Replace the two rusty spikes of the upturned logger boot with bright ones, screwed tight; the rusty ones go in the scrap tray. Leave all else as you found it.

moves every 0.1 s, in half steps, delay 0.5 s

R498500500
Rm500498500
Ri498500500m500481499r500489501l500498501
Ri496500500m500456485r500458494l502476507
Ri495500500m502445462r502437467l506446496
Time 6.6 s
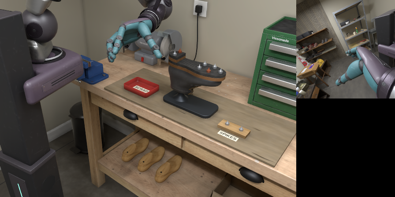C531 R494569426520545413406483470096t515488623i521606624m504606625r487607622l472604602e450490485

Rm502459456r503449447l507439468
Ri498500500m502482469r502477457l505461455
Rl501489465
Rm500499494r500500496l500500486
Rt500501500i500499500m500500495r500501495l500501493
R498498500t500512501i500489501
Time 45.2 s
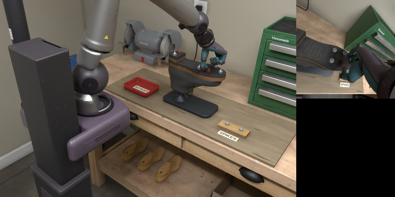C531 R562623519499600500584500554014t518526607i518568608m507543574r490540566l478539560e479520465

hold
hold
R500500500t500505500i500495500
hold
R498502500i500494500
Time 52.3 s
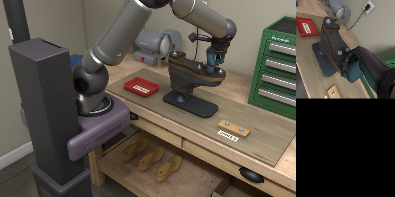C531 R562626520500600500504500600004t518532606i518559608m507543574r491540565l479539559e505533442

R494500501500366500500m500500497r500500497l500500498
R494500499500366500500
R494500499500366502500m500500497r500501497l500500498
R494500499500366502500
R495500497498366501500m500500497r500501498l500501498
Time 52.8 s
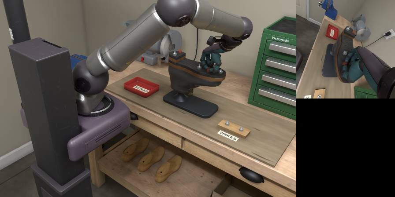C531 R562626521500600500437500578003t518533606i519559608m507543569r490540561l479540555e521548444

R495500497498366500500
R495500497498388500500m500501498r500501499
R497498497500426500500
hold
R499500498500486500500i501490495m500501499r499501499l500501499
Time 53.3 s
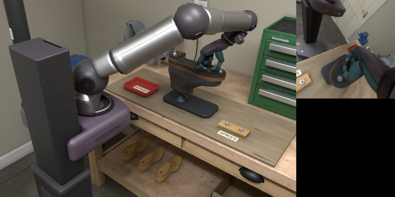C531 R561626521500600501401500489003t518533606i519559608m507543565r490541557l478541552e531560461

hold
hold
hold
R499496498t500504498i501495497
R499492498500504500500t499500500i500499500
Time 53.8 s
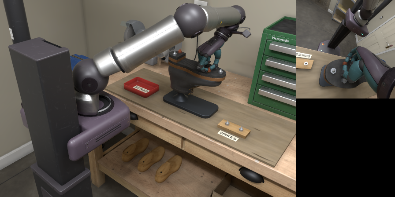C531 R561626521500600500413500450004t518533606i518559608m507545563r490542557l478541551e531561469

R499482498500520500500t500498500i500502500
R500472500500542500500t500495500i499504500
R500474500500578500500t500492501i499509499m500499503r500499502l500499501
R502482500500608500500t500495500m500499506r501497503l501497503
R502490500500630500500r500498506l500499504
R502494499500640500500i500501500m500500506r500499504l501499503
R502496499500646500500m499500505r500500503l501500506
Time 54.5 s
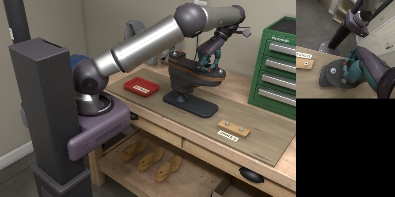C531 R561625521500600500411500454006t517532606i518560608m507545563r490542556l478542551e531560468

R500496498502646500500m499499505r500500502
R500496498502648500500r500500502
R500498498502644500500r500500502l500500501
R501508496500630500500r500500502
R499520496500612498500r500500502
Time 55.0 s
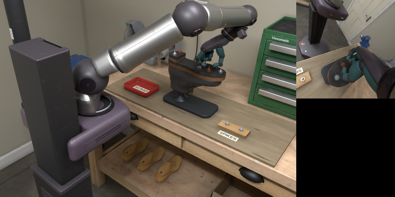C531 R562622521500600499404500526015t518526606i517568608m507544570r490540561l478540555e527554455

R499524496500586498500
R499522496500562498500
R499514496502536499500
hold
hold
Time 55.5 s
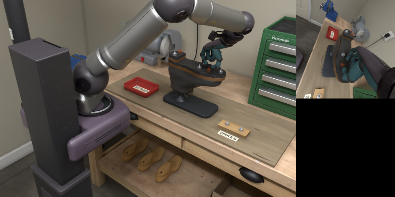C531 R562623521499600499472501596015t518526606i517568608m506543574r490540565l479539559e512538443

R496498499500502500500
hold
hold
hold
hold
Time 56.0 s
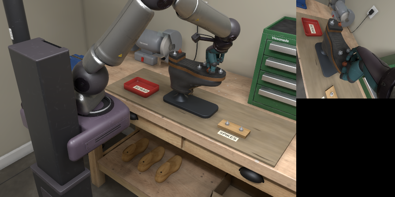C531 R563626520500600500499500600015t518526606i517568608m506543574r490540566l479539559e506534443

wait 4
R498500501t500505500i501495500
hold
Ri500495500
R496500499t500502500i500495500
Ri500495500
Rt500502500i501495500
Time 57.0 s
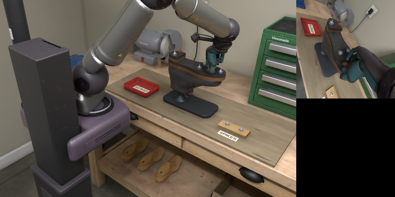C531 R562626520499600500500500600011t518528606i518566608m506543574r490540566l479539559e506534443

Rt500497500i501495500
R498500500500492498500t500499499i500499499
R498500500500456500500t500503498i500497497m500501499r500500499
R498500500500414500500t501508497i501494496m501500497r500500497l500500497
R498498501500380500500t501509497i502492496l501500497
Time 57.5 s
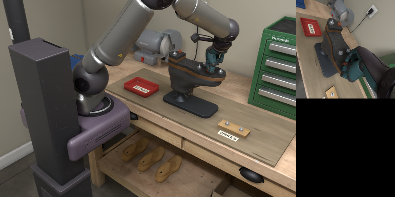C531 R562626520499600500500500600005t517531606i518560608m506543574r490540566l479539559e506534443

R496498501500366500500m500500497r500500497
R496500501500372500500i501492496m500500497r500500497l501501498
R496500501500388502500m500500497l500500498
R496500501500406502500m500500497r500500497l500500498
R496498501500418502500m500500497r500501497l500500498
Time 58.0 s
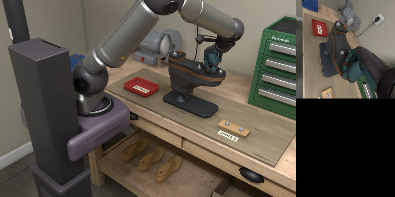C531 R562626521500600500466500594004t518532606i519559608m507543571r490540563l479539557e514540443

R496498501500428500500
R496496499500436500500m500500497r500501498l500501498
R496494499500444500500
R496492499500454500500
R496488499500470500500m500501499r499501499l500501499
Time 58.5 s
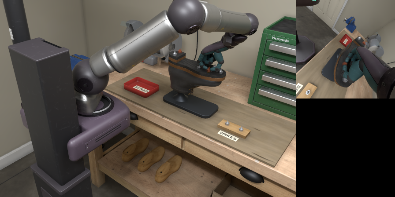C531 R562626521500600500411500546003t518533607i518559608m506543567r490540559l479540554e527553452

R498484500
R498476500
R498470500500498500500m500501499r500502499
R496470499
R496474499
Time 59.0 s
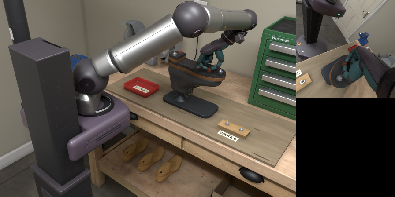C531 R561625521500600500401500511004t518533607i518559608m507544564r490541557l478541552e530557460

hold
R498490500t500509496i502490496
hold
Rt500506497i501493497
hold
